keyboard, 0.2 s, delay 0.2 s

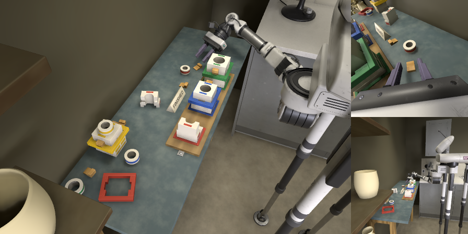R 121 776 1091, -66 57 -49, -60 -1 80, 40. Base. Camera 830, 0 74 67, 100 0 0

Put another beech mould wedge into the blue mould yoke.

> f16
